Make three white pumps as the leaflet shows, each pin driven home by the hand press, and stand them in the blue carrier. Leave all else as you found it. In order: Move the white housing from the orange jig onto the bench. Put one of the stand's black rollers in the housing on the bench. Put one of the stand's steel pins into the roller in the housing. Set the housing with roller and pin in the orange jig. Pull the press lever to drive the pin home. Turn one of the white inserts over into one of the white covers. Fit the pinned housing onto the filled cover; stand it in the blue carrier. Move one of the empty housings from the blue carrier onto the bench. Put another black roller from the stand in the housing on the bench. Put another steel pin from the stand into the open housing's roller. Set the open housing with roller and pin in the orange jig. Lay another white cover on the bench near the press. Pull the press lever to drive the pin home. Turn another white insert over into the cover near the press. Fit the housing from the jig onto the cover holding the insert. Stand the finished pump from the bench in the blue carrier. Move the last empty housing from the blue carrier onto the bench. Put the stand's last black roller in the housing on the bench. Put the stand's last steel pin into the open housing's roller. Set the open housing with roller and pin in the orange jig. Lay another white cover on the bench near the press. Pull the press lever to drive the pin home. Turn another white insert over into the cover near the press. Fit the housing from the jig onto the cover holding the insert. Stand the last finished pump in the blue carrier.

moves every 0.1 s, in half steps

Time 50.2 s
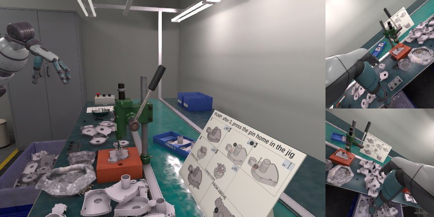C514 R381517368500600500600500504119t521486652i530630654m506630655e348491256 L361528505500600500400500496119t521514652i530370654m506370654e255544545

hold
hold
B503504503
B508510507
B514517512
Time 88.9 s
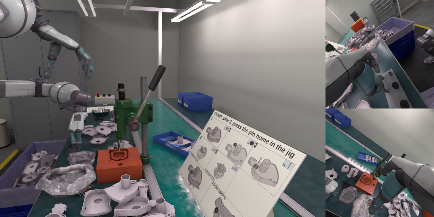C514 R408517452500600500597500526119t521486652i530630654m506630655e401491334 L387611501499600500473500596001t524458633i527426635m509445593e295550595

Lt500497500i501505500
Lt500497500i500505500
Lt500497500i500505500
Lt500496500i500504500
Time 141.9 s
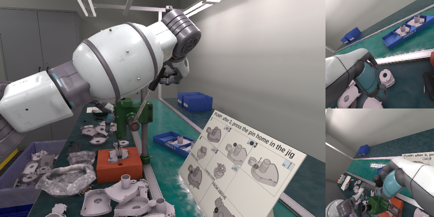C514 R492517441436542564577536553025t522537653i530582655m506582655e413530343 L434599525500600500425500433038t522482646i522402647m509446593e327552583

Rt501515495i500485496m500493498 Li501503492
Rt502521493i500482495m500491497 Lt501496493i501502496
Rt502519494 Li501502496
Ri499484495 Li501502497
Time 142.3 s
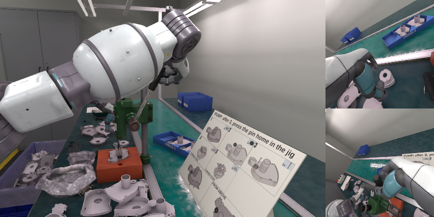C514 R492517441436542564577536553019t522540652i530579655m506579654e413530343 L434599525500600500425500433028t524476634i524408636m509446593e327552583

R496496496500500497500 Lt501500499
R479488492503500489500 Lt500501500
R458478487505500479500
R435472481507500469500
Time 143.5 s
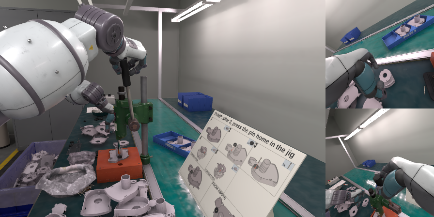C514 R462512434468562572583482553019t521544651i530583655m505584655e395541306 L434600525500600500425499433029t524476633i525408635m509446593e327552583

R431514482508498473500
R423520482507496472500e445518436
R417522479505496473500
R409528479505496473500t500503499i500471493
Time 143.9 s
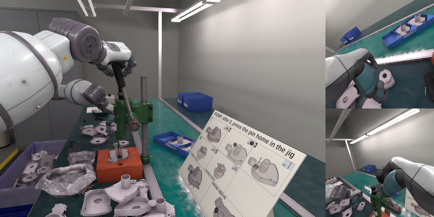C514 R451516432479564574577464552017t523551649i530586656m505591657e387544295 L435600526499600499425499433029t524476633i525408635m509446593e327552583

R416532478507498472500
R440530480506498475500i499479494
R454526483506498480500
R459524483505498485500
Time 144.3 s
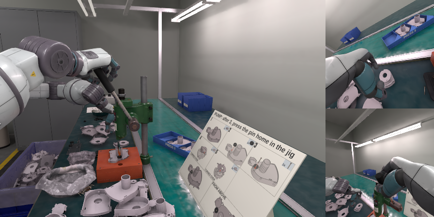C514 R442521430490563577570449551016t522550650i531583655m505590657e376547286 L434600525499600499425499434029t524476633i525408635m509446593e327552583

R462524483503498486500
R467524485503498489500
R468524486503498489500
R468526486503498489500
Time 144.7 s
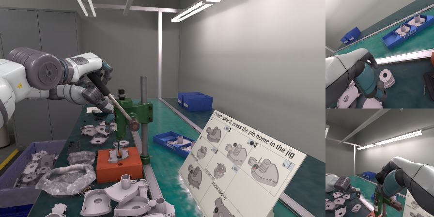C514 R437524429497562578564441550016t522550650i531583655m505590657e371548281 L434600525500600499425499433029t524476633i525408635m509446593e327552583

R468526486503500489500
R475520488
hold
hold
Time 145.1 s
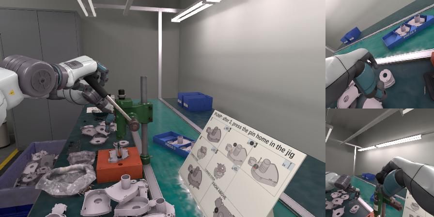C514 R435526428500561579561438549016t522550649i531584656m505591657e367548279 L434600525500600500425499433029t524476633i525408635m509446593e327552583

hold
hold
hold
L497494494
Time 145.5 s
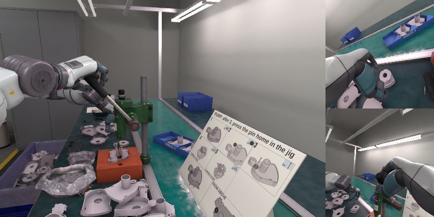C514 R435526428500561579561438549017t522550649i531584656m505591657e367548279 L434600525500600500425499433029t524476633i525408635m509446593e327552583

L496492493
hold
L497496497
hold
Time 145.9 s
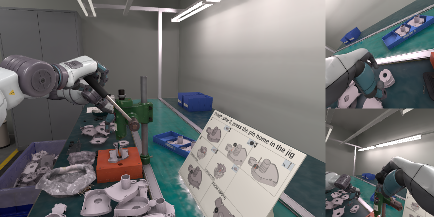C514 R435526428500561579561438549017t522550649i531584656m505591657e367548279 L434599525500600500425499434029t524476633i525408635m509446593e327552583

hold
R506494495497498511500e511494509
R524480499495498524500e532492522
R544464503493498534500e554488543
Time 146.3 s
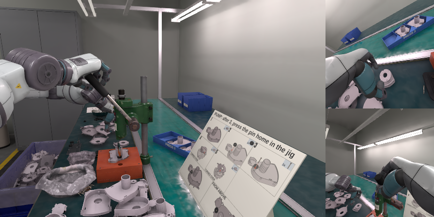C514 R437524429495563578565443550017t521546651i531580655m505588656e371548281 L434599525500600500425500433029t524476633i525408635m509446593e327552583

R561456506493500537500t502514495i499485495m501486496e565488554
R571454508492500538500e569482562
R572460506490502539500
R573466508490502539500
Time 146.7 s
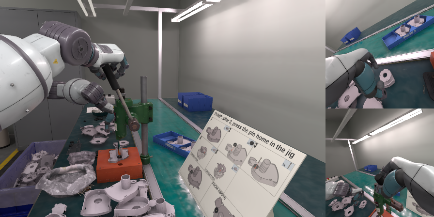C514 R450516432476564573578468554016t523546651i531579655m505586656e384545293 L434599525500600500425500433029t524476633i525408635m509446593e327552583

R576472508492502538500
R579478508492502538500
R582484508492502538500e554470570
R583490510492502538500
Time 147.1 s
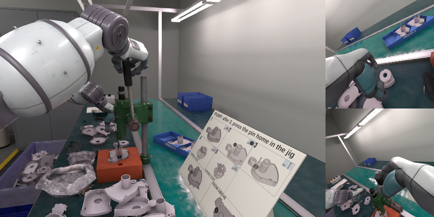C514 R463512436461560570583489555016t523546651i531578655m505585656e397540308 L434599525500600500425500433029t524476633i525408635m509446593e327552583

R583496510492502538500
R582502508490502536500
R580508507492502535500
R571512505493502531500t499515494i499487496m501490497e534476575
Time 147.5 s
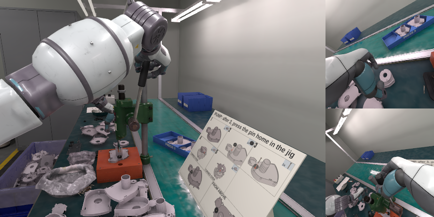C514 R480513440445551566582517555015t524546651i531578655m505584656e407536325 L434599525500600500425500433029t524476633i525408635m509446593e327552583

R562514502493502528500e525476564
R550512500494502522500e520480556
R542512498495502518500e517486550
R534510495497502514500e513484537
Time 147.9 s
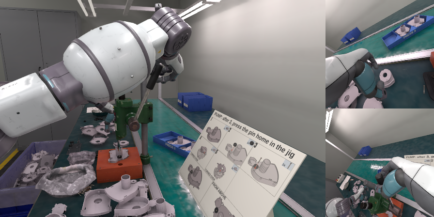C514 R489516442438545564578531554015t525546651i531579655m505584656e412532338 L434599525500600500425499433029t524476633i525408635m509446593e327552583

R527508494498502513500e508490529
R516502491t497515494
hold
hold
hold
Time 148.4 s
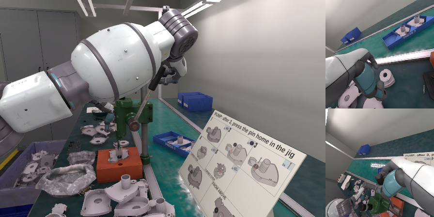C514 R490517442436543564577535554015t524546651i531578655m506584656e413531342 L433599525500600500425500433029t524476633i525408635m509446593e327552583

R509498486t497512495i499491497m500494498 L500518500
Rt499504498i500497499m500498499 L501536501
R510496485t500499500i501500500m500501500 L501548501
R512496483i500501500 L501544501e493516501
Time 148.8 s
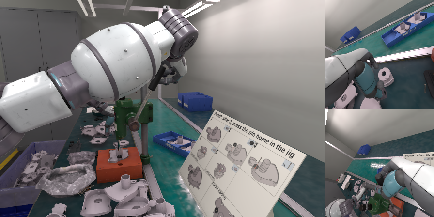C514 R490517442436543564577535554017t524545651i531579655m505584656e413531342 L433603525500600500425499433029t524476633i525408635m509446593e327555583

L500528500499498499500e496506501
R507498490t500501500i499498499m500501500
R504496493t500499500i500498499m500503500
R506494492t499492500i499502498m500505499
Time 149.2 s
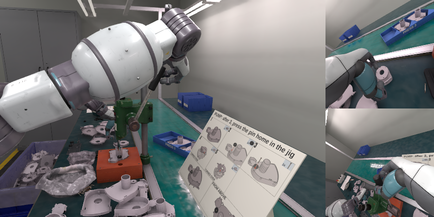C514 R492516440436543564577535553023t524542652i531585656m505586656e413530343 L434608525500600499426499433029t524476633i525408635m509446593e326556583

R516490482t498484501i499506498m500507499
R531482471t498482502i499509499m500508499
R539478463499500501500t498485501i499512499m500509499
R541478464t499488500i500510500m500509499
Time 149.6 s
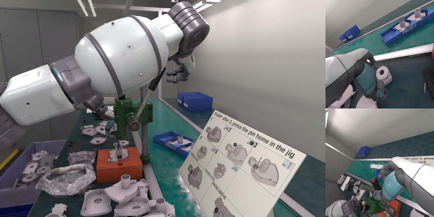C514 R497513435436542564577535553052t522523653i530596654m505596655e414526347 L434608525500600499426499433029t524476633i525408635m509446593e326556583

R536480469499500501500t500488500i500509501m500510500
R531482474t500488500i500509501m500510500
R517488484t500489500i500508500m500509500
R506496495500500500500
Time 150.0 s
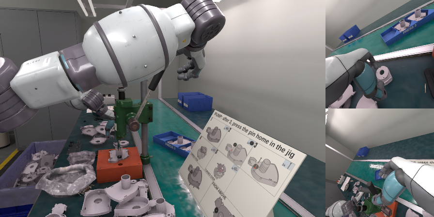C514 R503510430436542564577536553079t521509653i530608655m505609654e415520355 L434608526500600499426499433029t524476633i525408635m509446593e326556583

R501500499m501502500
Ri500501500
hold
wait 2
L501502501
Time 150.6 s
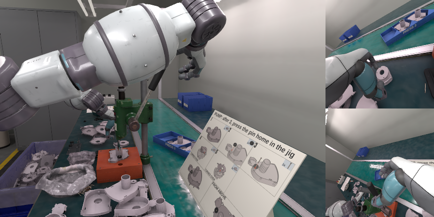C514 R503510430436542564577536553085t521505653i530610654m506611654e415519355 L434608525500600499426499433029t524476633i525408635m509446593e326556583

L503504503
hold
hold
hold
L500518500
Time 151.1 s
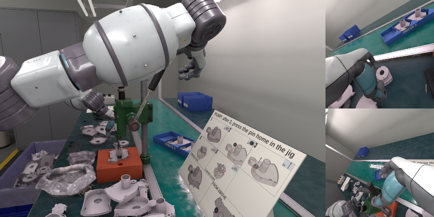C514 R503510430436542564577536553085t521505653i530610654m506611654e415519355 L434609526500600499426499433029t524476633i525408635m509446593e326556583

L501536501
L501542501
L501534501
L500528500
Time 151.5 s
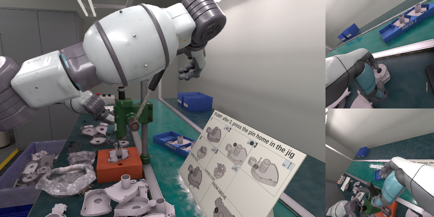C514 R503510430436542564577536553085t521505653i530610654m506611654e415519355 L434615526500600499426499433029t524476633i525408635m509446593e326559583

L500528500
L500516500
hold
hold
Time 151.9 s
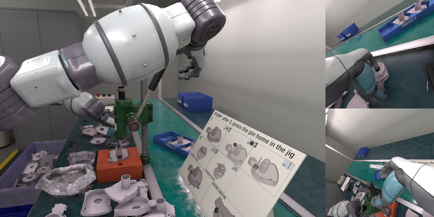C514 R503510430436542564577536553085t521505653i530610654m506611654e415519355 L434618526501600499426500433029t524476633i525408635m509446593e325561582

Lt500498500i500502500
Lt500495500i500505500
Lt500492500i501508501
Lt500490500i501510501
Lt500500499i500501500
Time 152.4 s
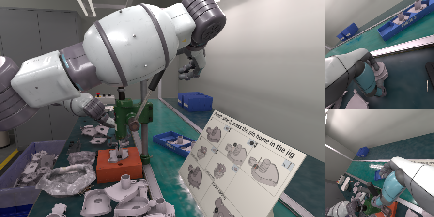C514 R503510430436542564577536553085t521505653i530610654m506611654e415519355 L434619526500600499426500433020t524471634i525414636m509446593e325561582

Lt501497498i501504497m500500498
Lt501492496i502509495m500501496
Lt501487496i502512495
L500500500t501488496m500500496
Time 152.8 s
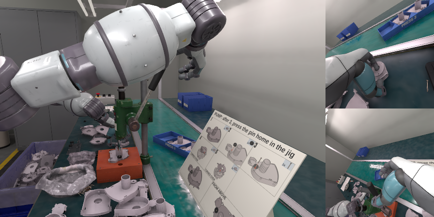C514 R503510430436542564577536553085t521505653i530610654m506611654e415519355 L434619526500600499426499433019t524470633i526414635m509447589e325561582

Lt501486496i502515495m500500496
L500498500m500500496
L500484500m500500496e501486501
L500466500499500501500e501478504
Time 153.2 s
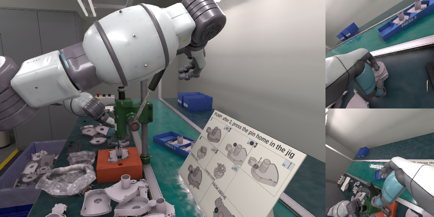C514 R503510430436542564577536553085t521505653i530610654m506611654e415519355 L434618526500600499426499433019t524471634i525415636m509446584e325560582

L499446499491498503500m500500496e500474506
R497496500 L494438497484496507500e496478507
R490478504501506499500 L492426494474492508500e491476508
R477458508503510494500 L490420493467490512500m500498498e491474508
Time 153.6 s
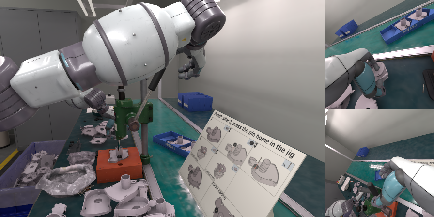C514 R503508430437542565577536552085t521505653i530610654m506611654e415519354 L433606525497599489428490431019t524471634i525415636m509446580e325555584

R460444507506516489500 L488422490463488513500e491476508
R447436508509520486500e469520392 L486426488461488514500
R436442511510524488500e464522386 L486432491461488514500
R427450516512522486500e462522396 L486432491463488513500
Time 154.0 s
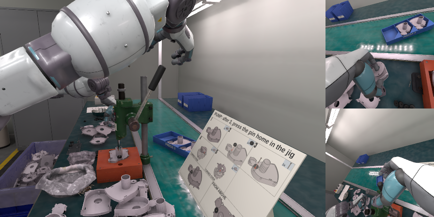C514 R494497432449544574586527543085t521505653i530610654m506611654e410522335 L430591522490593464436466431020t524471634i525415636m509444579e323550585

R422470522510520488500e460526405 L486440491463488513500
R419478524510518488500e462520415 L488438490463488513500
R417492526509516489500e463518425 L485442490460488513500
R416504527507514490500e465516434 L483446488461490514500
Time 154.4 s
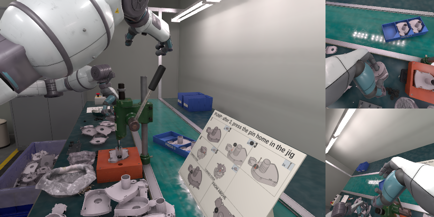C514 R479493438464543583593516532085t521505653i530610654m506611654e402527317 L427578518487579440445444438020t524471634i525415636m509444579e321550586

R417504529509510492500e465510442 L486440488460490513500e489500505
R417514529509510492500 L485446487461488514500
R420514529509508492500 L486442488463488513500
R420528529504508493500 L483450485463488513500
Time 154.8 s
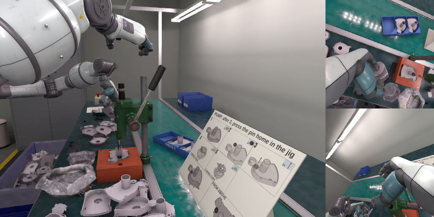C514 R462494444473540587596508526085t521505653i530610654m506611654e396529307 L424566515486559421456425451020t524471634i525415636m509444579e319550587

R424528530504506493500 L485446484461488512500
R425530532504506493500 L485448484460488513500
R427532533504504496500e484500480 L484450483461490514500
R428534535504504496500 L485448481463490513500
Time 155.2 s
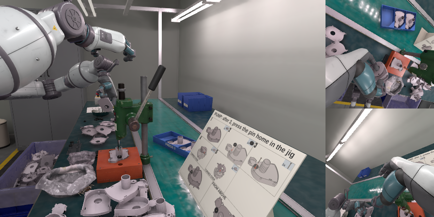C514 R449499449479539590598503521085t521505653i530610654m506611654e391530301 L421556512489538408465412467020t524471634i525415636m509444579e316552588

R431536535503504494500 L485450478463488513500e481506507
R432540536503504494500 L484450477461488512500
R432540539503504494500 L482450475460488513500
R435542542504504496500 L484450474460488513500
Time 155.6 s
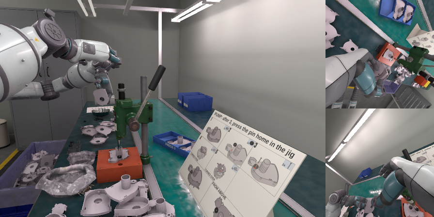C514 R434507458484537591598498518085t521505653i530610654m506611654e390531300 L418543506495510401476403492020t524471634i525415636m509444579e312554590

R438542545503504497500 L485450470461488514500
R442542546503502497500 L485448467461490512500
R446540551503502497500e526518533 L486448464461490512500
R452538554503502497500 L486446459461488512500
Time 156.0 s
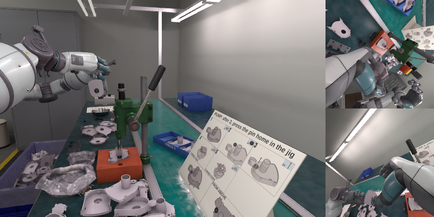C514 R422515467487535593599496515085t521505653i530610654m506611654e394536305 L415531499503483401485402516020t524471634i525415636m509444579e308558590

R463530548 L489452456467490512500e484510504
R473522539501502499500 L493458457473492509500t502485495
R488512522 L497474473483496505500
hold
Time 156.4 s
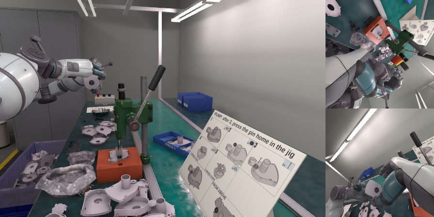C514 R416520475489534593599494514085t521505653i530610654m506611654e400539312 L414522492511466407490406533020t524471634i525415636m509444579e307559591

hold
L500502500
hold
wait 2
R501512521501500499500
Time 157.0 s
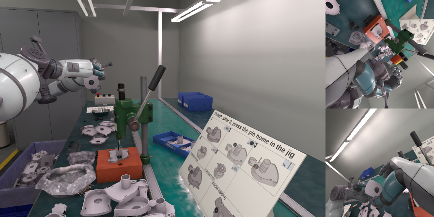C514 R416520475489534593599494514085t521505653i530610654m506611654e400539312 L414522492511465407490406534020t524471634i525415636m509444579e306560591

R502522542
R500528552501500499500
R500520544e523518542
R496514534e517510533
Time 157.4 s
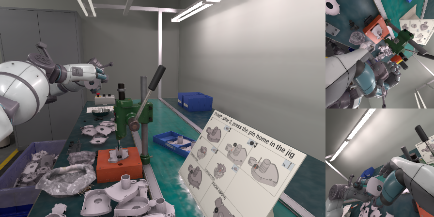C514 R417525484489534593599493514085t521505653i530610654m506611654e404544321 L414522492511465407490406534020t524471634i525415636m509444579e307560591

R496508528e515506530
R497506520e511506523 L499498499
Re504504507
hold
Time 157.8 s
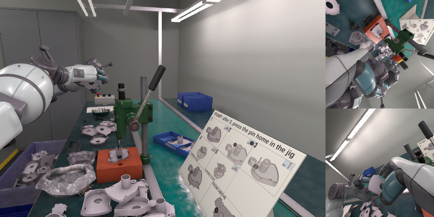C514 R416526488489534594599493514085t521505653i530610654m506611654e406545325 L413522492511465407490406534020t524471634i525415636m509444579e307560591

hold
hold
Rt500505500i500496500m500497500
Rt500509500i500492500m500493500
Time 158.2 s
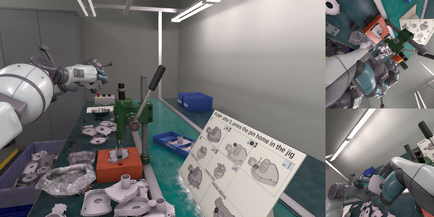C514 R416526487489534594599493514083t521506653i530609654m506610654e406545325 L413522492511465407490406534020t524471634i525415636m509444579e306559591

Rt500511500i500490500m500490500
Rt500511500i500489500m500489500
Rt500511500i500489500m500489500
Rt500498500i500495500m499490500
